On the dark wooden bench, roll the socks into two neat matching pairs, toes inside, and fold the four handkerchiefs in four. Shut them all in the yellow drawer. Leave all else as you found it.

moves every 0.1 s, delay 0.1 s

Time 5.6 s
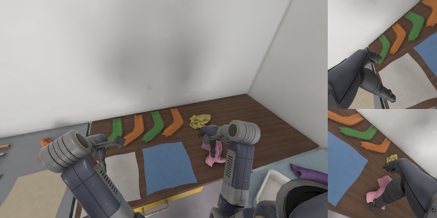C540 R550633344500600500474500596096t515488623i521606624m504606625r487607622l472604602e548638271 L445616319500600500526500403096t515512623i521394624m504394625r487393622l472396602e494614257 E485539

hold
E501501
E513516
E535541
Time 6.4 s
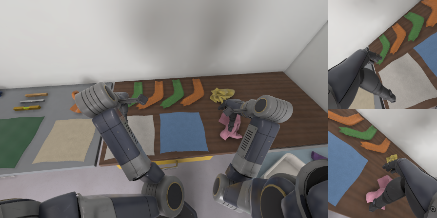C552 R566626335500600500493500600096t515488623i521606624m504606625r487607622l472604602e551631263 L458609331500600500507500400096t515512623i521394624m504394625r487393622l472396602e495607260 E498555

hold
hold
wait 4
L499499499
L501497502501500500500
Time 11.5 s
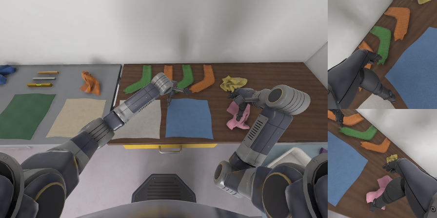C558 R583625332500600500501500600096t515488623i521605624m504606625r487606622l472604602e561630261 L516650367500600500466500406096t515512623i521395624m504394625r487393622l472396602e444613296 E500557

R496504504500499500500t500512501i500487501m500488500r500488500l500491505 L499500498t500488501i500513501m500512500r500512500l500509505
R495506506500498500500t500515501i500487501m500488500r500488500l501491504 L499501498t500485501i500514501m500512500r500512500l501509504
R495507507500498500500t500513500i500488500m500488500r500488500l501490504 L499501499t500487500i500512500m500512500r500512500l501510504
R494508508500498500500t500512500i500489500m500488500r500488500l500492502 L499501500t500488500i500511500m500512500r500512500l500508502
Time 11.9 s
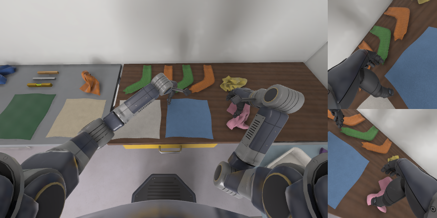C558 R581628335500600499499501600070t515505625i521589626m504591625r488591622l473593608e561630261 L515650367500600500466500406069t515495625i521412626m504409625r488409622l473407608e444613296 E500557

R493509510500498500500t500513500i500490500m500488500r500488500l500487501 L500501499t500487500i500510500m500512500r500512500l500513501
R492510511501497500500t500511500i500490500m500488500r500488500l500488500 L500501499t500489500i500510500m500512500r500512500l500512500
R491511512501497500500t500504500i500498500m500499500r500495500l500495500 L499501499t500496500i500502500m500501500r500506500l500506500
R490513513500497500500t501516497i500491499m500496499r500496500l500497500 L499502499t501484497i500509498m500504499r500504500l500503500
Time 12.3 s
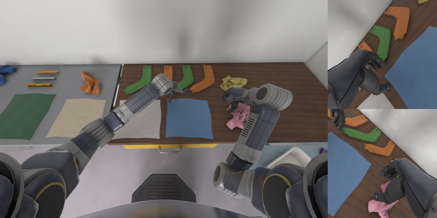C558 R578632340500600500495500600045t515518624i521577626m504578625r488577622l472579609e560631260 L515651367500600500466500406044t515482624i521423626m504422625r488423622l472421609e444613296 E500557

R490514515500496500500t500499500i500498500m500499500 L500502499t500501500i500502500m500501500r500502500
R489515516501496500500t501512498i500490499m500493499 L500502498t501488498i500509499m500507499
R489515517501496500500t499495501i500501500m500498500 L499502498t499505501i500498500m500502500
R488516517500496499500 L499502499i500498500
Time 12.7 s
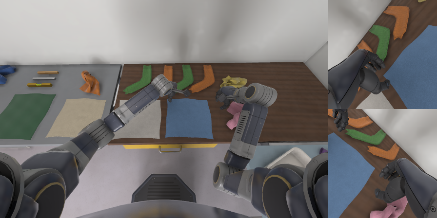C558 R573639347500600500489500599031t516526623i521570625m504574625r488575622l472577609e560630261 L515652367500600500466500406031t516474623i521430625m504426625r488425622l473423609e444613295 E500557

R488516517500496499500 L499502499
R489515516501496500500 L500502499
R490514515501496500500t500499500 L500502499
R491513514500497500500 L500502499
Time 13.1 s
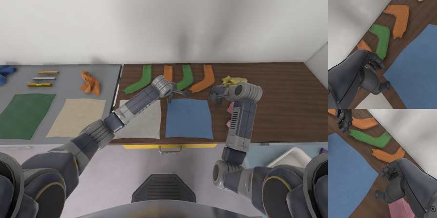C558 R569646355500600500482500598039t515520624i521574625m504575625r488575622l472577609e560630263 L515653367500600500466500406039t515480624i521426625m504425625r488425622l473423609e444614295 E500557

R491512513500497500500 L499502499
R492510511501497500500
R493509510501497500500 L499501499501500500500
R494508508 L499501499
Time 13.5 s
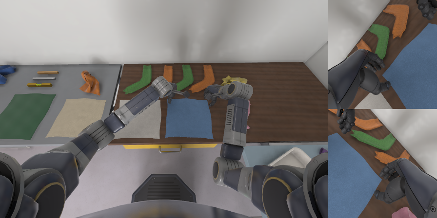C558 R566652361500600500478500598040t515520624i521574625m504575625r488575622l472577609e560629266 L515654367500600500466500406039t515480624i521426625m504425625r488425622l473423609e444614294 E500557

R494507507500498500500
R495506506 L499500499
R496504505501499500500
R498502502 L500500499
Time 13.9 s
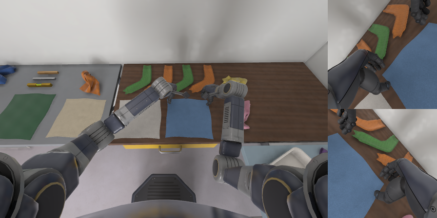C558 R563655364500600500476500597040t515520624i521574625m504575625r488575622l472577609e560629268 L515655367500600500466500406039t515480624i521426625m504425625r488425622l473423609e444614294 E500557

R499500500
R500500499500500500500
hold
R500499499
hold
R499498499
hold
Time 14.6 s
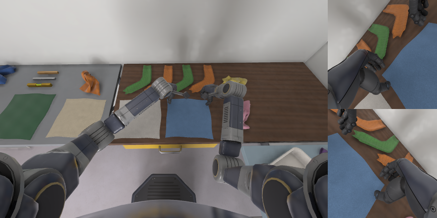C558 R563655364500600500476500597040t515520624i521574625m504575625r488575622l472577609e560629268 L515655367500600500466500406039t515480624i521426625m504425625r488425622l473423609e444614294 E500557

hold
hold
R500501499 L499501499
R500503499 L499504499
R501505499 L499506499
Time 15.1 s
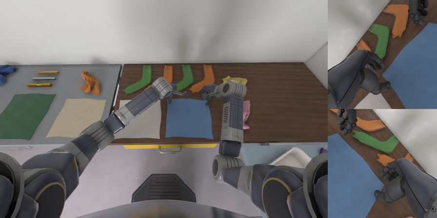C558 R563655364500600500476500597040t515520624i521574625m504575625r488575622l472577609e560629267 L515655367500600500466500406039t515480624i521426625m504425625r488425622l473423609e444615294 E500557

R501507500 L500507499
R501509500 L500509499
R501510500 L500510499
R501509500 L499509498
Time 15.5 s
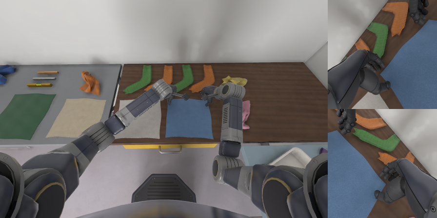C558 R564659364500600500476500597040t515520624i521574625m504575625r488575622l472577609e560629267 L515659367500600500466500406039t515480624i521426625m504425625r488425622l473423609e445615293 E500557

R500508500 L499508498
R500506500 L499506499
R500504499 L500504500499500500500
R500502499
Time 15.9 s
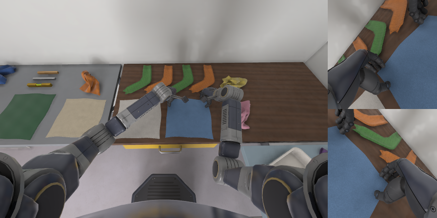C558 R564662365500600500476500597040t515520624i521574625m504575625r488575622l472577609e560629266 L515663367500600500466500406039t515480624i521426625m504425625r488425622l473423609e445616292 E500557

hold
hold
hold
L499500498
R499500499 L499501499
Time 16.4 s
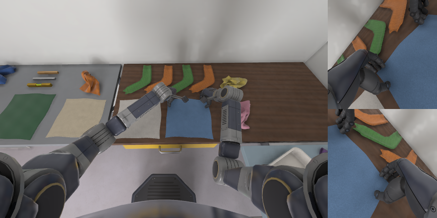C558 R564663365500600500476500597040t515520624i521574625m504575625r488575622l472577609e560629266 L515663367500600499466499406039t515480624i521426625m504425625r488425622l473423609e445616292 E500557

R499501499 L499501499
L500501499
R500500500 L500502499
R500501500 L500502499
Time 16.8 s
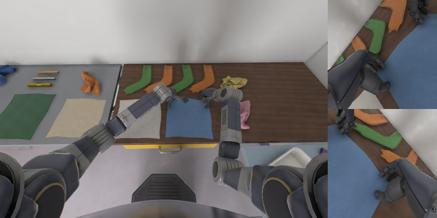C558 R564663365500600500476500597040t515520624i521574625m504575625r488575622l472577609e560629266 L515664367500600499466499406039t515480624i521426625m504425625r488425622l473423609e445616292 E500557

R500501499 L499502499
L499503499
R500500499 L499504499
R500501499 L499504499500500500500m500500501
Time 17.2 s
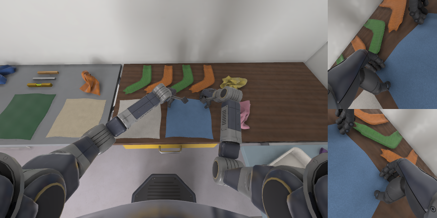C558 R564664365500600500476500597040t515520624i521574625m504575625r488575622l472577609e560629266 L515664367500600500466500406039t515480624i521426625m504426625r488425622l473423609e445616292 E500557

Li500499501
R499502500
Lt501500500i500498501
hold
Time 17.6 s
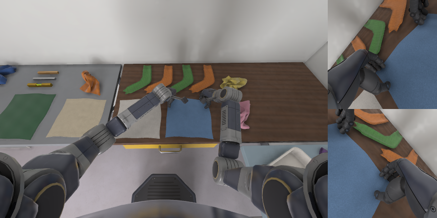C558 R564664365500600500476500597040t514519624i521574625m504575625r488575622l472577609e560629267 L515664367501600500465501406039t515481624i521427626m504426625r488425622l473423609e445616292 E500557

Rt501500500
Li500497500m500498500
hold
Rt501505500i500495500m500496500r500495500l500495500 Lt500495500i500505500m500505500r500505500l500505500
Li500505500m500504500
R500502499m500496500r500495500l500495500 Li500505500m500505500r500505500l500505500
Rt500504500i500495500m500496500r500495500l500495500 L499504498t500496500i500506500m500505500r500505500l500505500
